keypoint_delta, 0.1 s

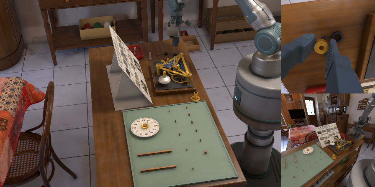R 152 1174 1988, -3 99 -10, -27 -10 -96, 25. Base. Camera 1242, -3 61 79, 100 5 0

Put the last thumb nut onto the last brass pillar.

R500483481497498476524503522 B500500500
